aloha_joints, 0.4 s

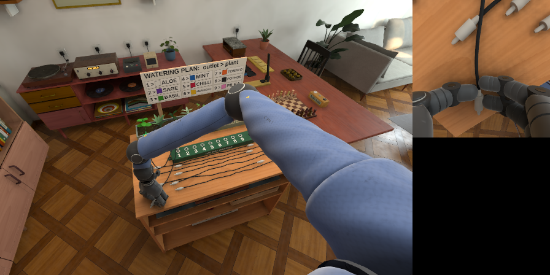R joints 76 0 -116 88 -63 -12 -61, 590 181 5, -3 1 -100, -51 -86 1, 3, tips 0 -16 158, 15 5 159, -15 13 159. Torso joints 904. Base. Camera 137 -13 919, 68 -10 -73, -14 -99 0
[1.324, 0.003, -2.026, 1.542, -1.101, -0.211, -1.067, 0.02, 0.000, -0.016, 0.158, 0.015, 0.005, 0.159, -0.015, 0.013, 0.159, 0.904, 0.000, 0.000, 0.000]

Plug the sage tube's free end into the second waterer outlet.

[1.340, 0.007, -2.013, 1.565, -1.117, -0.205, -1.051, 0.00, 0.000, -0.007, 0.154, 0.015, -0.001, 0.157, -0.015, 0.005, 0.157, 0.904, 0.000, 0.000, 0.000]
